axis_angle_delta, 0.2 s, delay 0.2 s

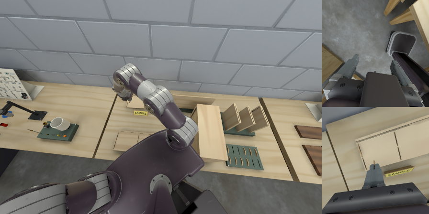R 558 -108 900, 17 -18 -97, -71 -71 0, 2. L 104 464 986, 0 0 -100, 1 -100 0, 94. Base. Head -34 60. Camera -3 -36 1646, 41 -28 -87, -57 -82 0

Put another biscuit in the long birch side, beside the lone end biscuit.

right position: 4.7 3.9 -6.0; rotation: -0.07 -0.05 1.00 6.3; gripper: 0.0
left position: 0.0 0.0 0.0
base: 0.0 0.0 0.0
